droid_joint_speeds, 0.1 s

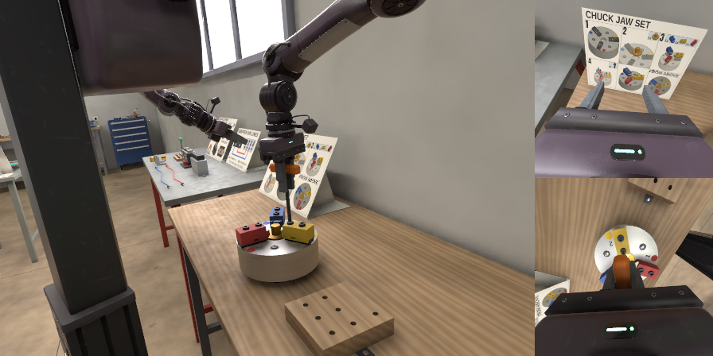R joints 79 28 -109 115 -71 -19 79, 332 -76 1005, 0 0 -100, -99 -10 0, 17. L joints 87 82 -133 106 11 -14 -95, 540 374 1060, 81 -15 -57, -18 -98 0, 70. Torso joints 935. Base. Camera -198 -628 1232, 63 73 -26, 74 -67 -10

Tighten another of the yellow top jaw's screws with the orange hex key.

[0.09, -0.05, -0.10, -0.01, 0.09, 0.06, 0.02, 1.00, -0.02, -0.03, -0.01, -0.03, 0.02, 0.00, 0.01, 0.36, 0.007, 0.000, 0.000, 0.00]
